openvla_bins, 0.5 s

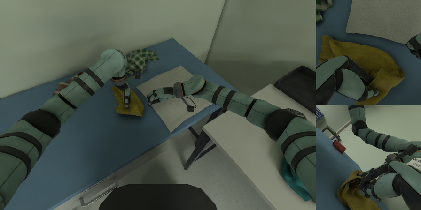R -31 -7 612, -61 48 62, -79 -31 -53, 0, tips 12 44 102, 22 41 103, 4 36 100. L -130 2 622, 7 98 20, 7 20 -98, 3, tips 12 -27 105, 18 -42 105, 3 -43 106. Base. Head 0 48. Camera 1365, 0 -57 -82

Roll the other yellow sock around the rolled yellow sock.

128 128 128 128 128 128 0 128 128 128 128 128 128 128 128 128 130 120 146 77 124 109 0 128 128 128 128 129 127 128 129 128 128 128 128 128 128
